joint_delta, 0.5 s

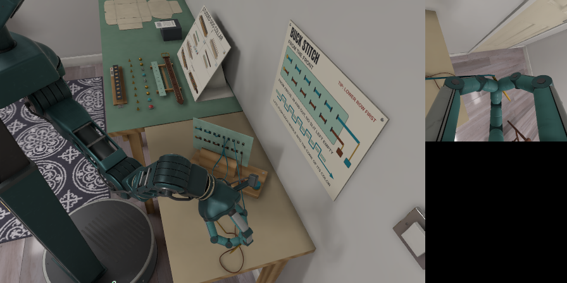R joints 94 66 77 36 -108 78, 88 -669 247, -10 -73 -68, -95 -13 29, 0, tips 0 -6 137, 10 6 137, -6 3 137. Torso joints 505. Base. Camera -194 -753 889, 56 37 -74, 59 -81 4

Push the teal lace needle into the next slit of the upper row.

R569580517472496321505t500514488i482490485m519489482 B500500500
